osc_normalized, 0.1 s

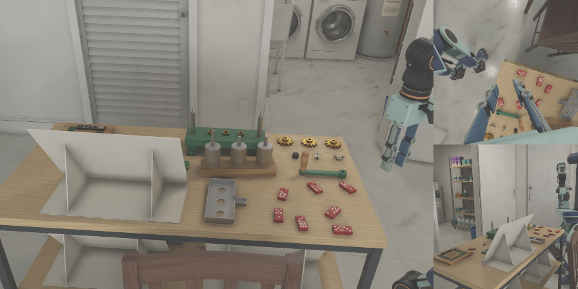R 191 419 246, 0 0 -100, 5 100 0, 40. Base. Camera -298 1266 794, 73 -45 -51, -51 -86 3

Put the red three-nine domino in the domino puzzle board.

[0.078, 0.106, -0.097, 0.003, 0.003, -0.066, 0.41, 0.000, 0.000, 0.000]
